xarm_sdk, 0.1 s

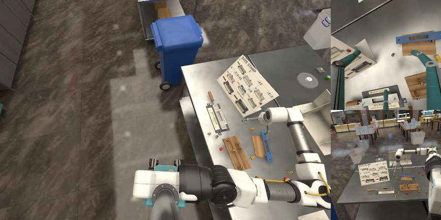R 424 -642 1019, 23 -25 -94, -78 54 -33, 171, tips 0 -93 200, 80 46 200, -80 46 200. Base. Camera 34 -10 1996, 42 2 -91, 4 -100 -1
arm.set_servo_cartesian([424.3, -641.6, 1019.0, -160.6, -4.1, -126.1])
arm.set_gripper_position(833)
arm.move_thumb(0.0, -92.5, 199.7)
arm.move_index(79.6, 45.9, 199.9)
arm.move_middle(-79.6, 45.9, 199.8)
base.move(0.0, 0.0, 0.0)

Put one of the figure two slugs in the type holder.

arm.set_servo_cartesian([424.1, -650.6, 1002.7, -162.0, 1.0, -140.9])
arm.set_gripper_position(736)
arm.move_thumb(0.0, -80.8, 199.7)
arm.move_index(70.0, 40.4, 199.8)
arm.move_middle(-70.0, 40.4, 199.8)
base.move(0.1, -0.1, 0.0)
